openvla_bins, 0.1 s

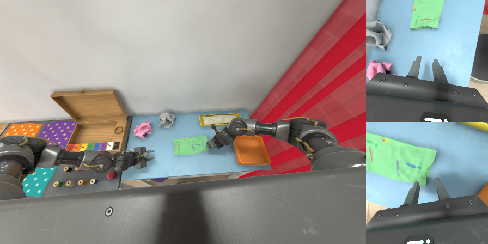R 184 144 813, -16 34 93, 83 -46 32, 39. L -193 205 762, 47 9 88, 7 99 -14, 30. Base. Head -5 57. Camera 838, 0 -54 -84

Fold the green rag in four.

127 127 130 124 134 138 90 128 128 128 128 128 128 69 128 128 128 128 128
